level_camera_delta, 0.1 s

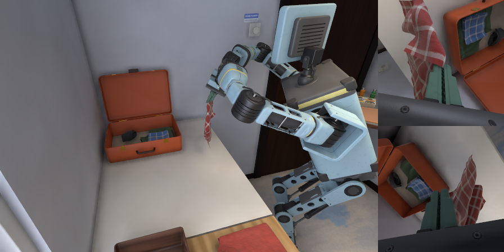R 123 461 1188, -47 88 4, 86 47 -22, 2. L 91 459 1047, -43 88 19, -86 -46 21, 2. Base. Camera 773, -2 50 86, 100 3 0

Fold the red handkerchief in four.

R508493482499503496498 L504495480498503496498 B500500500
